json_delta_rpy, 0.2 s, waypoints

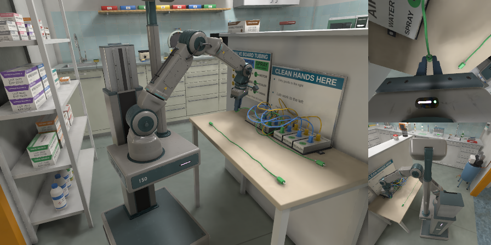R 32 574 789, -16 1 -99, 26 -96 -5, 14. Base. Camera 884 -295 1193, -79 48 -37, 53 84 -5

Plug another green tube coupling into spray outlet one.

{"arm": {"position": {"x": 15.8, "y": -10.1, "z": 8.5}, "rotation": {"roll": 2.6, "pitch": -11.7, "yaw": 7.7}, "grip": 0.00}, "base": {"forward": 0.0, "left": 0.1, "turn_left": 0.0}}
